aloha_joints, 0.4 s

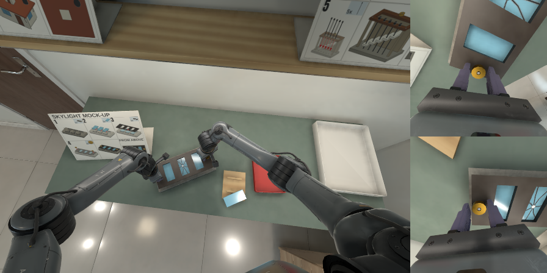R joints 29 13 -42 57 -61 -57 77, 468 -129 80, 0 0 -100, -24 97 0, 39. L joints 60 18 -109 63 -52 -13 -122, 462 143 79, 0 0 -100, -98 -22 0, 39. Torso joints 669. Base. Camera 215 -21 978, 37 -14 -92, -36 -93 0
[1.053, 0.310, -1.900, 1.099, -0.915, -0.233, -2.123, 0.42, 0.512, 0.219, -0.728, 0.996, -1.065, -1.002, 1.348, 0.42, 0.669, 0.000, 0.000, 0.000]

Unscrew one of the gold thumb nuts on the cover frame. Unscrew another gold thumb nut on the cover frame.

[1.135, 0.271, -2.080, 1.117, -0.838, -0.131, -2.613, 0.19, 0.410, 0.163, -0.527, 1.035, -0.969, -1.152, 1.735, 0.19, 0.669, 0.000, 0.000, 0.000]
